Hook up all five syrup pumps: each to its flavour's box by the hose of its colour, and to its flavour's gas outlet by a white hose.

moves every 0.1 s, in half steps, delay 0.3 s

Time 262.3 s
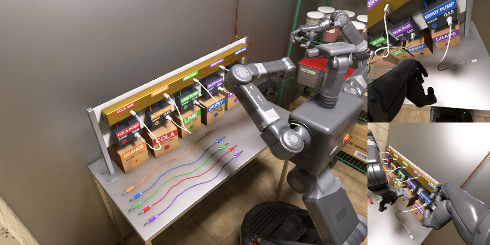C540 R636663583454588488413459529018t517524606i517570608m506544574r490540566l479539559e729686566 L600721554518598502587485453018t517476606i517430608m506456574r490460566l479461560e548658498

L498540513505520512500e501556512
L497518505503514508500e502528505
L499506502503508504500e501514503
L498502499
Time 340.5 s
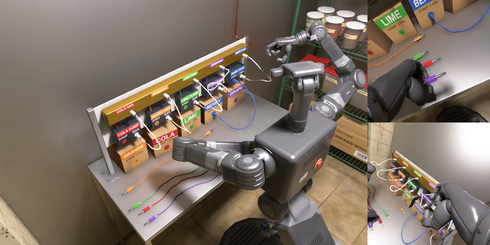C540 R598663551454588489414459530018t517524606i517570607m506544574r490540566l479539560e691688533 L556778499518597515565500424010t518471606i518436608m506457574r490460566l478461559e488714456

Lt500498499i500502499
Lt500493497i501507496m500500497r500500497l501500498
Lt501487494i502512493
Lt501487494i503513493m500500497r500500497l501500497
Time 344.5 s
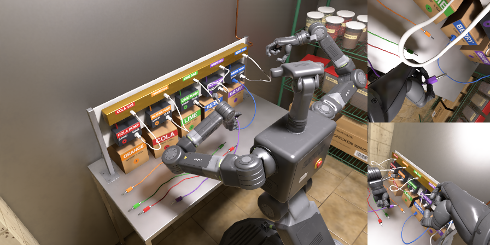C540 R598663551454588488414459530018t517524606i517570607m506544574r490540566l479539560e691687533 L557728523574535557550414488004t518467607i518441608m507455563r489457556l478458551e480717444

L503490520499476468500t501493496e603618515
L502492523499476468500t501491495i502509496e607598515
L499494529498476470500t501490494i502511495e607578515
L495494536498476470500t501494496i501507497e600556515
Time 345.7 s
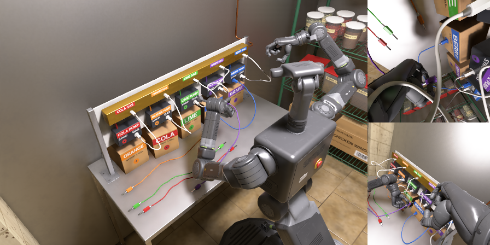C540 R598663551454588488414459530018t517524606i517570607m506544574r490540566l479539560e691688533 L551724550558504582505400502004t518467606i518441608m507455563r489457556l478458551e511747454

L480498517t501494496e481476506
L491498504
hold
hold
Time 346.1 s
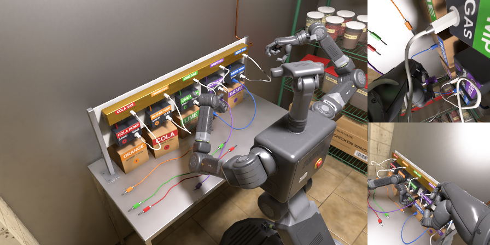C540 R598663551454588488414459530018t517524606i517570607m506544574r490540566l479539560e691688533 L542724560558504581505400501004t517467606i518441608m507455563r489457556l478458551e507740457

hold
hold
L501498498
hold
hold
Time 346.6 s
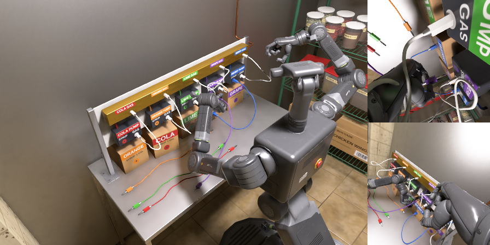C540 R598663551454588488414459530018t517524606i517570607m506544574r490540566l479539560e691688533 L542724561558504582505400501004t518467606i518441608m507455563r489457556l478458551e506739457

L499498497
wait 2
L492498507496500495500
L486498515494500495500
L484496519494500495500
L485496517496500495500
L489496512e495482511
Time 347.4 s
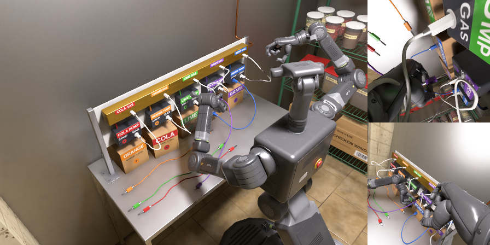C540 R598663551454588488414459530018t517524606i517570607m506544574r490540566l479539560e691688533 L541724561558504582504400502004t518467606i518441608m507455563r489457556l478458551e506739458

L492498507498500499500e488484505
L491498504e487484503
L491500504e488486501
L493498505
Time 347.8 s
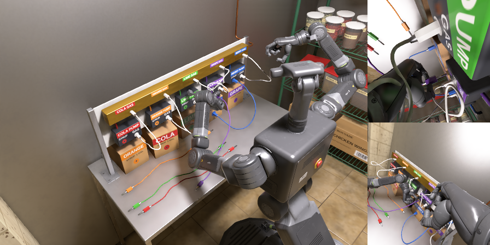C540 R598663551454588488414459530018t517524606i517570607m506544574r490540566l479539560e691688533 L539724565558505581500400506004t518467606i518441608m507455563r489457556l478458551e506735460

L493498505
L493498505
L494498504
hold
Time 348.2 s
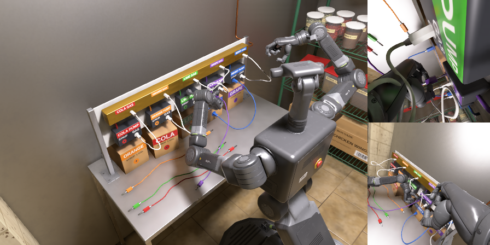C540 R598663551454588488414459530018t517524606i517570607m506544574r490540566l479539560e691688533 L537724567558505581501400506004t518467606i518441608m507455563r489457556l478458551e504733461

hold
hold
L496496503t501490494i502510495
L492494507t501488493i503512494
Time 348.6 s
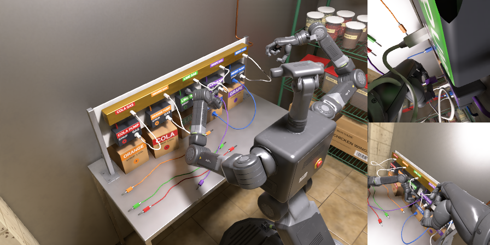C540 R598663551454588488414459530018t517524606i517570607m506544574r490540566l479539560e691688533 L536724568558505581501400506004t518467606i518441608m507455563r489457556l478458551e504732461

L490492511t501487492i503514493
L487492511t501485492i502515492
L485492512t501483490i501518490
L482494513502498501500t503481488i504520488
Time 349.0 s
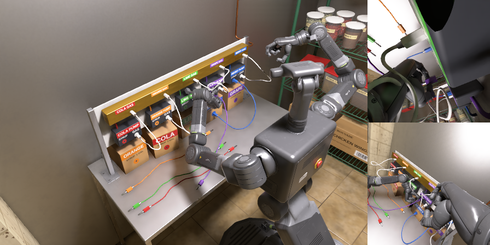C540 R598663551454588488414459530018t517524606i517570607m506544574r490540566l479539560e691688533 L536724569558506581500400507003t518467606i521441608m507455563r489457556l478458551e504731462

L483494516t504479487i505522486e495484506
L480494517502500501500t504477485i505524483e490478506
L478492516t504475484i506526481e490476506
L476492517e492476507
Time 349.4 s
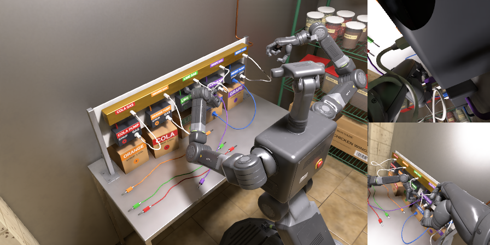C540 R599663551454588489414459530018t517524606i517570607m506544574r490540566l479539560e691688533 L535723571557506582500400506002t517465605i518441608m507455563r489457556l478458551e504730463

L476494517e495482506
Le497486505
hold
hold
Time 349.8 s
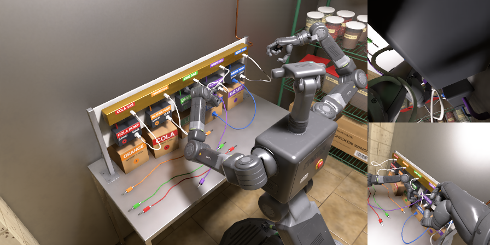C540 R599663550454588489414459530018t517524606i517570607m506544574r490540566l479539560e691688533 L534723572558506581500400507001t515463604i518440608m507455563r489457556l478458551e503727463

hold
L485494508
L480494512
L478494516
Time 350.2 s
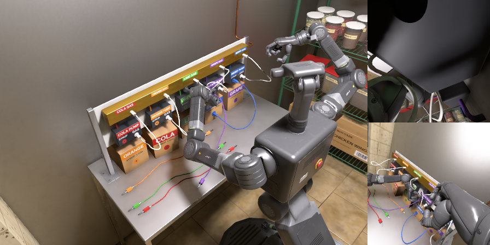C540 R598663551454588488414459530018t517524606i517570607m506544574r490540566l479539560e691688534 L533723573558505582500400506001t515463604i518439608m507455563r489457556l478458551e502726464

L478494516
L480494512
hold
hold
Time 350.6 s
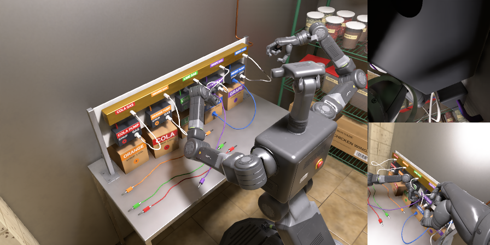C540 R599663550454588489414459530018t517524606i517570607m506544574r490540566l479539560e691688533 L532723574558506581500400507001t514463604i518439608m507455563r489457556l478458551e503725464

L487496504
L492498498
L496498494
L498500490
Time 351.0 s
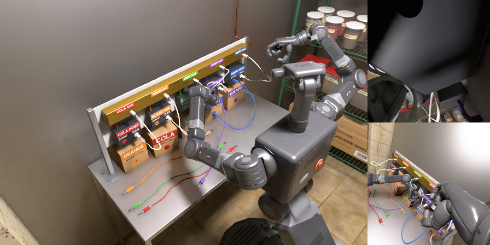C540 R599663550454588489414459530018t517524606i517570607m506544574r490540566l479539560e691688533 L532723574558505581500400507001t514463604i518439608m507455563r489457556l478458551e503725465

Li507528480
L499498493
hold
hold
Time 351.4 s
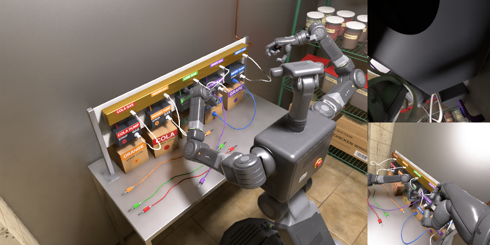C540 R598663551454588488414459530018t517524606i517570607m506544574r490540566l479539560e691688534 L532723573557505582500400506001t516463604i518440608m507455563r489457556l478458551e502727463

hold
Le477480493
Le459460488
Le453448487
Le457444487
Le463440490
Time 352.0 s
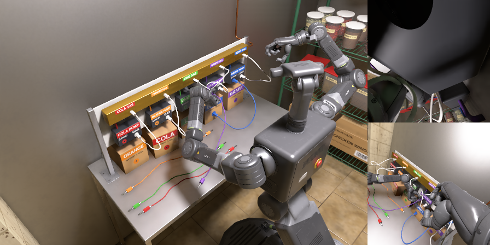C540 R598663551454588488414459530018t517524606i517570607m506544574r490540566l479539560e691688534 L533723573557505582501400506001t516463604i518440608m507455563r489457556l478458551e500725463

Le469438491
Le474438493
Le479436493
Le484432496
